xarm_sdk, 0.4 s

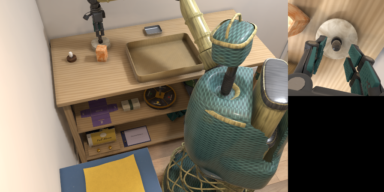R 837 -472 120, -1 1 -100, 57 -82 -1, 47. Base. Camera 168 898 1201, 18 -64 -75, -97 -26 0
arm.set_servo_cartesian([836.6, -471.6, 119.5, -179.4, 0.0, 34.6])
arm.set_gripper_position(357)
base.move(0.0, 0.0, 0.0)

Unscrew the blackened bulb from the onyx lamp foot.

arm.set_servo_cartesian([836.7, -472.7, 114.7, -179.4, 0.0, 34.1])
base.move(0.2, 0.0, 0.0)
